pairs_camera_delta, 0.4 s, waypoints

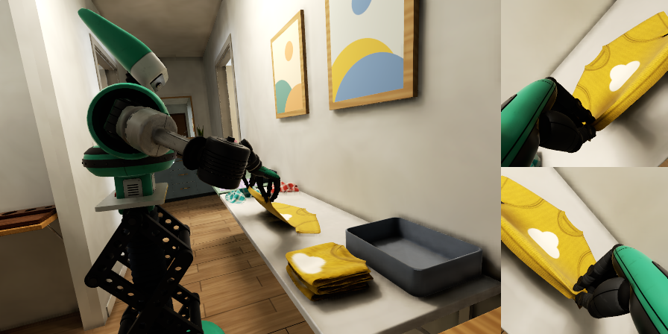R 67 118 929, 9 99 14, 85 -14 50, 0, tips 13 39 124, 22 50 126, 3 52 125, -12 47 122, -28 49 109. L -1 89 1141, 8 98 16, -100 9 -3, 0, tips 15 -37 125, 22 -50 126, 2 -47 124, -12 -47 122, -28 -49 109. Base. Camera 408, -9 -98 -16

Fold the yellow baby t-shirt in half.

R: position x=-5 y=-36 z=-7 rotation rx=-1.1 ry=-0.1 rz=+1.3 thumb thumb_x=+8 thumb_y=+39 thumb_z=-22 index index_x=-3 index_y=-23 index_z=-11 middle middle_x=+2 middle_y=-11 middle_z=-6 ring ring_x=+0 ring_y=+0 ring_z=+0 little little_x=+0 little_y=+1 little_z=+0 | L: position x=-5 y=-36 z=-5 rotation rx=+0.0 ry=-0.4 rz=+2.0 thumb thumb_x=+5 thumb_y=-39 thumb_z=-21 index index_x=-3 index_y=+23 index_z=-12 middle middle_x=+3 middle_y=+9 middle_z=-6 ring ring_x=+0 ring_y=-1 ring_z=+0
